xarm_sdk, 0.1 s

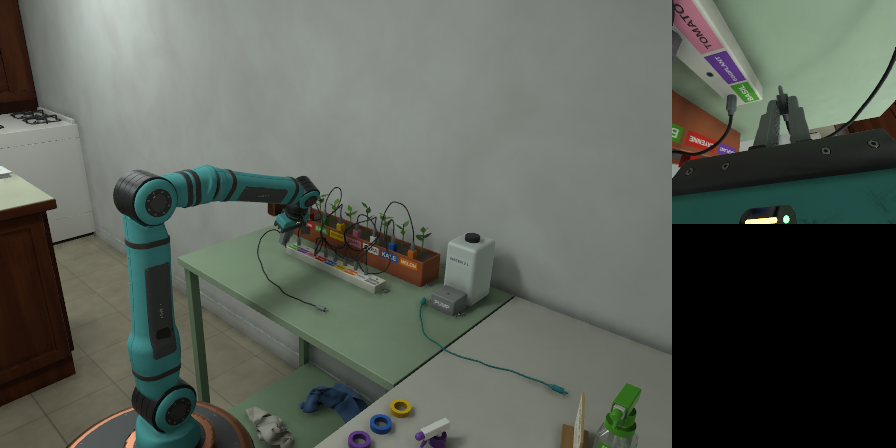R 598 205 80, -6 46 -89, -99 -12 0, 12. Base. Camera -296 -1232 816, 57 73 -37, 79 -61 1
arm.set_servo_cartesian([597.8, 205.0, 80.3, 179.9, 27.6, -83.0])
arm.set_gripper_position(95)
base.move(0.0, 0.0, 0.0)

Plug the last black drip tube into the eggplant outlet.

arm.set_servo_cartesian([604.8, 188.6, 83.2, 180.2, 36.2, -98.4])
arm.set_gripper_position(3)
